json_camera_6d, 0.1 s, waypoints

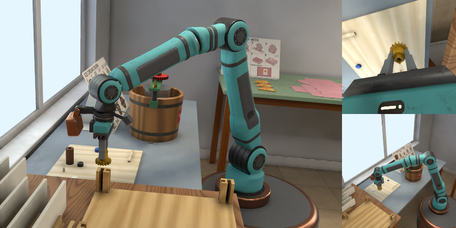R -228 132 1284, -8 95 31, -3 31 -95, 29. Base. Camera 645, 8 -95 -31
{"arm": {"position": [-0.228, 0.132, 1.284], "rotation": [0.996, 0.085, 0.000, -0.027, 0.312, -0.950], "gripper": 0.029}, "base": [0.000, 0.000, 0.000]}

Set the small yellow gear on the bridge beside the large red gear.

{"arm": {"position": [-0.210, 0.069, 1.316], "rotation": [0.992, 0.105, -0.067, -0.096, 0.306, -0.947], "gripper": 0.019}, "base": [0.000, 0.000, 0.000]}
